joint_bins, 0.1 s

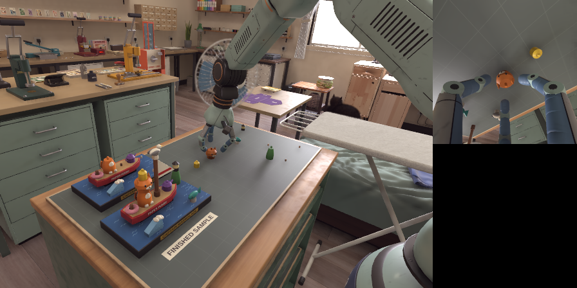R joints 20 45 86 6 34 -46, 580 -208 62, 19 -3 -98, 92 36 16, 55, tips 0 -36 146, 31 18 146, -31 18 146. Torso joints 313. Base. Camera 136 399 433, 52 -73 -44, -80 -60 6

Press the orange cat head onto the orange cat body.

128 128 127 128 128 128 99 128 128 128 128 128 128 128 128 128 128 128 128 128
